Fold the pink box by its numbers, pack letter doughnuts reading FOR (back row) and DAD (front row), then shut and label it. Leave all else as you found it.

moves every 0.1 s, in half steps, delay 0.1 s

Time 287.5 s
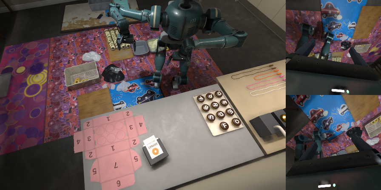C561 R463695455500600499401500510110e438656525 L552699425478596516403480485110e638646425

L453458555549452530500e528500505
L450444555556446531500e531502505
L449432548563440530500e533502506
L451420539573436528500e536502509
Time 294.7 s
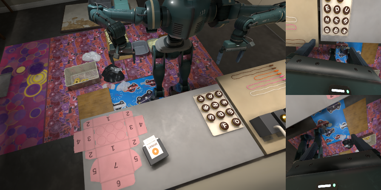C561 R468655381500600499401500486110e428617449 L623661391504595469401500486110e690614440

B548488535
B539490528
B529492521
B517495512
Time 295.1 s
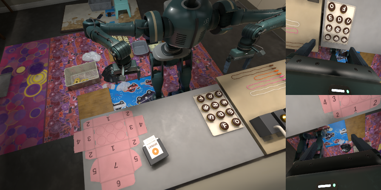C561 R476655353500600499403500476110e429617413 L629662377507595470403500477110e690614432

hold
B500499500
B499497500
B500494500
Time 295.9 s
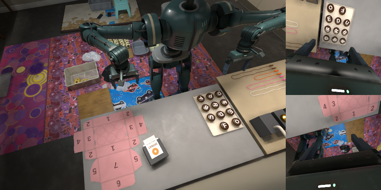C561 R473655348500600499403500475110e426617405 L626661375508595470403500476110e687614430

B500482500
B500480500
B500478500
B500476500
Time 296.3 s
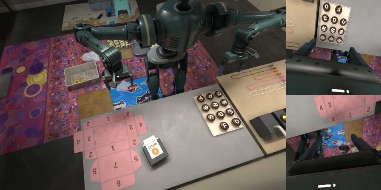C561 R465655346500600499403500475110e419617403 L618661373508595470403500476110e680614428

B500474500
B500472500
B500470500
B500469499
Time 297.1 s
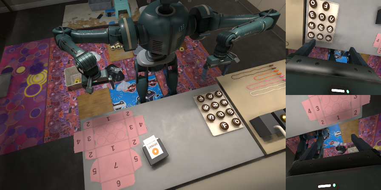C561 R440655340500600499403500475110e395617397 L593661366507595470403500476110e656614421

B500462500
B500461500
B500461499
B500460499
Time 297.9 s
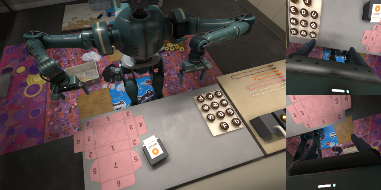C561 R408655332500600499403500475110e362617389 L560661358507595470403500476110e623614413

B500459500
B500459499
B500459499
B500460500
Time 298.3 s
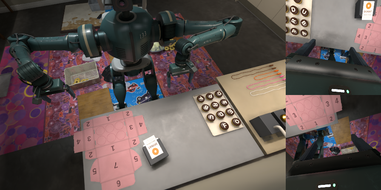C561 R390655327500600499403500475110e345617385 L543661353507595470403500476110e606614408

B500460500
B500461500
B500462500
B500463500
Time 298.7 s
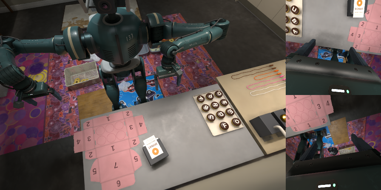C561 R374655323500600499403500475110e329617381 L527661349507595470403500476110e590614404

B500464500
B500465500
B500467499
B500469499
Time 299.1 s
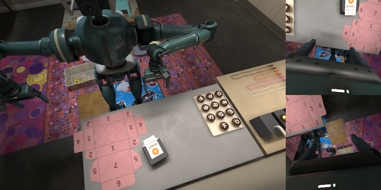C561 R359655319500600499403500475110e314617377 L512661345507595470403500476110e575614400

B500470500
B500471500
B500473500
B500476500
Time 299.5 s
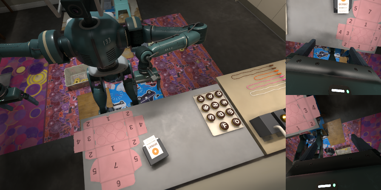C561 R347655316500600499403500475110e301617374 L500661342507595470403500476110e562614397

B500478500
B500480500
B500482500
B500484500
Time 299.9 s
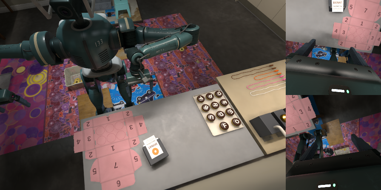C561 R338655314500600499403500475110e292617372 L491661340507595470403500476110e553614395

B500486500
B500488500
B500490500
B500493500
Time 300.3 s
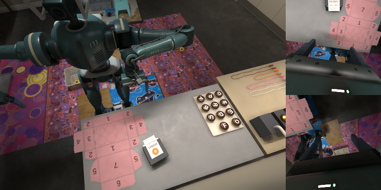C561 R333655313500600499403500475110e286617370 L486661339507595470403500476110e547614393

B500496500
hold
hold
hold
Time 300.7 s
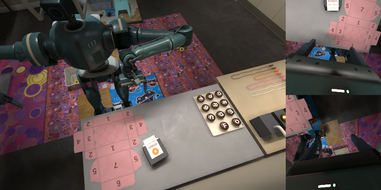C561 R331655313500600499403500475110e284617370 L484661338507595470403500476110e545614393

R500502497
R504512490499502499500
R509526479498506496500
R518540467498508493500e502530472
R526554456497510492500e505540460
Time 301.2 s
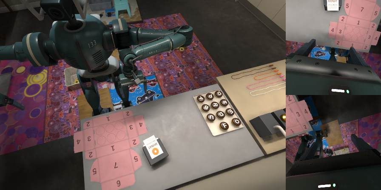C561 R332658310502600498403501477110e284618368 L484661338507595470403500476110e545614393

R536566445494512492500
R545580441494512492500
R557590438494512492500e521554437
R568596438494510494500e528552433
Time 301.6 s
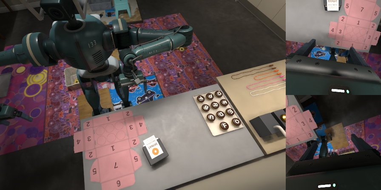C561 R339672300507600496401507485110e286628358 L484661338507595470403500476110e545614393

R579600437491506497500e538546426
R586602444489504500500e546546425
R592598453487500502500e549538428
R595594461486496500500e555530431
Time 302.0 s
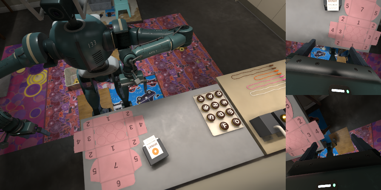C561 R355693287509599490401508490110e294638343 L484661338507595470403500476110e545614393

R593584467484492502500e559526435
R587574475483490503500e559518441
R580564483483488503500e558516448
R568550487485488505500e551512458
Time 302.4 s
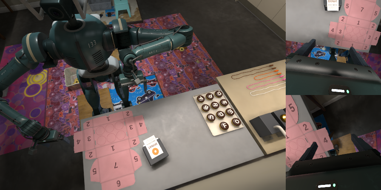C561 R375711280508598481401505484110e306644329 L484661338507595470403500476110e545614393

R556540490486488503500e543506466
R542530493489488500500e536500474
R528520497493492502500e525500482
R516510498496496502500e511498491
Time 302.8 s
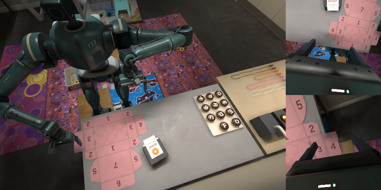C561 R388720278508596472403501475110e316646321 L484661338507595470403500476110e545614393

Re506502497
hold
hold
R499500501501500499460 L504526487500500500460
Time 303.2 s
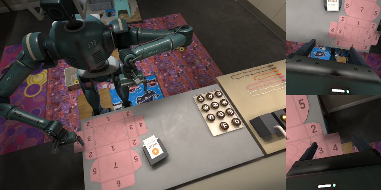C561 R390721278508595470404500473110e318646320 L484661338507595470403500476110e545614393

R499500501501500499460 L506554473500500500460
R500500500501500499460 L510582457500498500460
R500500500500500500460 L512600447500498500460
R499500499500500500460 L513608443500498500460
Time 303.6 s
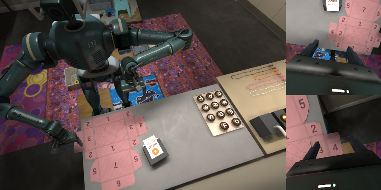C561 R389721278509595471404501473088e317646320 L485672333507595470403500475088e545618390

R500502500500500500460 L514610442500500500460e491538463
R500500500500500500460e501506501 L514610442499500499460e486536459
R500500500500500500460e500496500 L514610442499498499460e483540457
R499500499500500500460 L514610442499498501460e478540454
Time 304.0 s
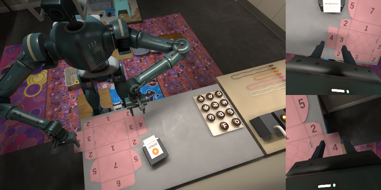C561 R389721278509595471404500473052e317647321 L488695320508595471403500475052e543626381

R500502500500500500460 L514610445499500501460e475546457
R500498500500500500466 L512588450499500499466
L509564464
L504536482
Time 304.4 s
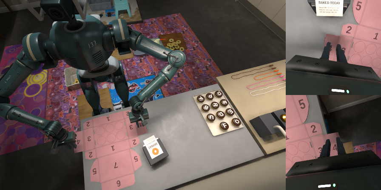C561 R389721278509595470404501473016e317646320 L491717309508595471404500474016e538635372

L501512493499500501500
hold
hold
L500500500
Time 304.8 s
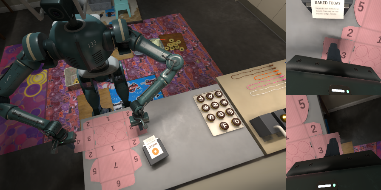C561 R389721278509595471404500473000e317646320 L492721306508595470404500473000e537638370

hold
R501502499 L500502497
R508514488493500499500 L504512487494498497500
R515528476487498496500 L508524474489498497500
R523542461483498495500 L513540460483498495500
R526548453480498495500 L516546452479498493500
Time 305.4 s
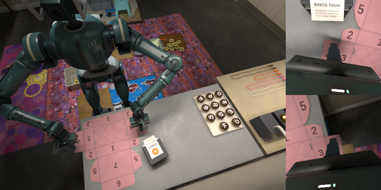C561 R391724276510594466404500472000e319648320 L492724304509594466404500473000e536640370

R522548463482498496500 L512546464483498495500
R514540477487500496500 L507536479489498497500
R507530490 L503526491
R501520496 L501518499e494506494
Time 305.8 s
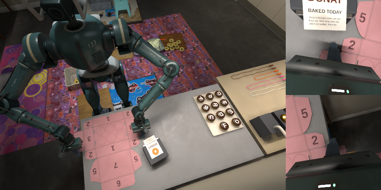C561 R395734268513589456404500472000e324654319 L495733296513589456404500471000e533646368

R500510500 L500510500
hold
hold
R501500499
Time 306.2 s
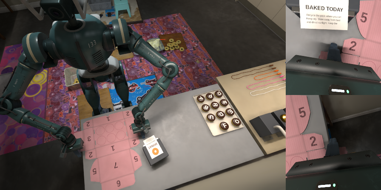C561 R396737268514588455404500472000e325656319 L495735296514588455404500471000e532647367

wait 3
R500502500
R500504500
R500506500
hold
hold
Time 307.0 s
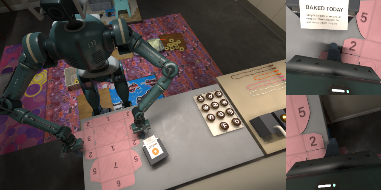C561 R396737268514588455404500472000e325656320 L495735296514588455404500471000e532647367

hold
R501504499
hold
R500504500
R499504499
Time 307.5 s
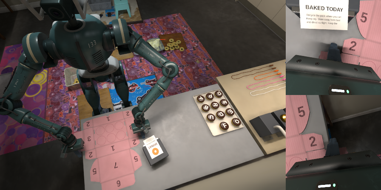C561 R396738268514588455404500472000e326657319 L495735296514588455404500471000e532647367

R499504499
hold
hold
R495500520 L493506519
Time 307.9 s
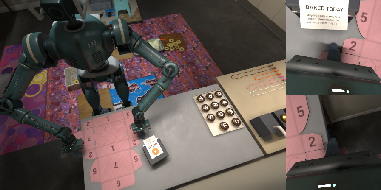C561 R396738268514588455404500472000e326657320 L495735296514588455404500471000e532647367

R487498543e476494510 L487506540500502500500
R477498567e465494519 L479504568
R472496581499502501500e458498526 L472504587
R471496588e457500531 L469504590503502500500
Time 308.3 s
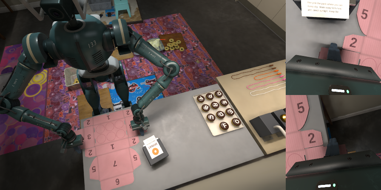C561 R393738275514588455404500472000e321656322 L493735302513588454404500472000e534648370

R472496587500502500500 L471504586
R476498574 L476504574
R483500553 L483502556
R491500527 L491502533
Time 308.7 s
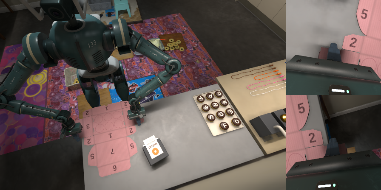C561 R387737293513588454404500473000e312656328 L487735319513588454404500473000e537650377

R496496510501500499540 L496498513501502501500
R498476496511498488540 L490478504499502501500e504486498
R504454487521496473540 L476456508499506501500
R514448480527496457540 L445460528506520506500
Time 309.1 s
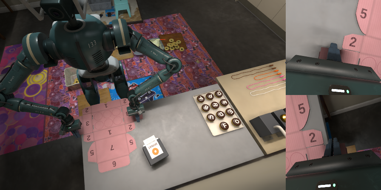C561 R386735297516589457404504473008e309654331 L485733324512588454404500473000e538650379

R521454475530496446540 L418478551513532510500
R523468473526498447540 L416494556514534511500
R523484475519500454535 L430500547514530511500e491498480
R525494480516502460500 L440502542514528511500e491496480
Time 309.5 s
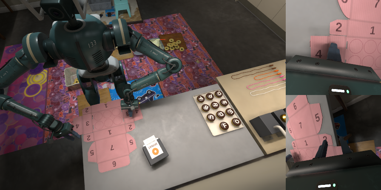C561 R389726292547585475413541474044e302646334 L471728332499591459400495492000e537648377

R524494478515502461500e503516503 L442502541513526510500e487502479
R522494480513502463500e503536511 L440502542513526510500e484506476
R522496480513502463500e506554520 L440502542513526510500e482506475
R522494480515500461500 L442502541513526510500e481506474
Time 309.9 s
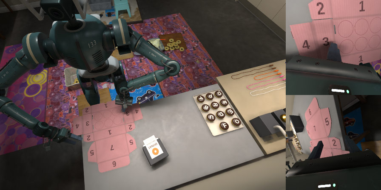C561 R394724287569571483427566481070e302649335 L458728341485594469401488511000e535649372

R526492473519500451500 L428502553514532511500e471510464
R530488465523502441500e543596522 L410502566519540515500e459514453
R529486464520504442500e554600524 L411500564519538515500
R522488471516504452500e556584520 L430500552514530511500
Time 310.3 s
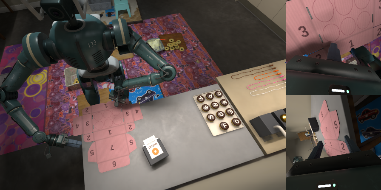C561 R399723281589545491454588493070e308665339 L443729353472595485408478532000e529651364

R512492481509502470500e540552510 L458500532510520507500
L485500513
R501498499501500499500 L499500501
hold
